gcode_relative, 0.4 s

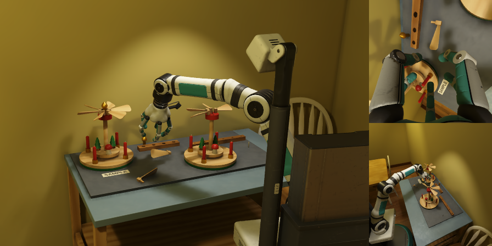R 599 442 153, 40 14 -91, -82 51 -28, 67, tips 0 -42 147, 39 -13 147, 24 33 147, -24 34 147, -40 -13 147. Base. Camera -1068 668 772, 92 -20 -33, -21 -98 2

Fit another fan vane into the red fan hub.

G91 G1 X35.7 Y-13.2 Z-58.9 A-5.3 B9.6 C5.8 S67.5
